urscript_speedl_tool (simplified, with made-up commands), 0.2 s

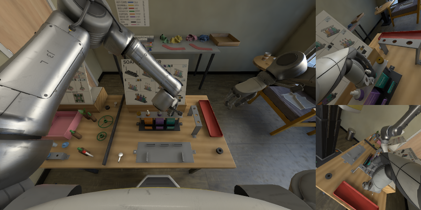R 382 412 340, 0 100 0, -99 0 -10, 28, tips 15 29 134, 25 72 135, 7 73 135, -11 43 71. L 84 536 387, 0 100 0, -47 0 -88, 28, tips 15 -28 134, 26 -72 135, 7 -72 135, -11 -47 60. Base. Head 0 50. Camera 685, 0 77 64, 100 0 0

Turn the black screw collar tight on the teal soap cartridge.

right: speedl(in_tool([0.000, 0.000, 0.000, 0.00, 0.00, 0.00]), a=5)
right: rq_move(186)
right: set_thumb([0.000, 0.000, 0.000])
right: set_index([0.000, 0.000, 0.000])
right: set_middle([0.000, 0.000, 0.000])
right: set_ring([0.000, 0.000, 0.000])
left: speedl(in_tool([0.001, 0.002, 0.000, -0.01, 0.00, -0.12]), a=5)
left: rq_move(220)
left: set_thumb([0.000, 0.064, 0.020])
left: set_index([0.007, -0.034, 0.012])
left: set_middle([0.001, -0.028, 0.012])
left: set_ring([0.000, 0.000, 0.000])
set_base([0.000, 0.000, 0.00])
set_head([0.00, 0.00])
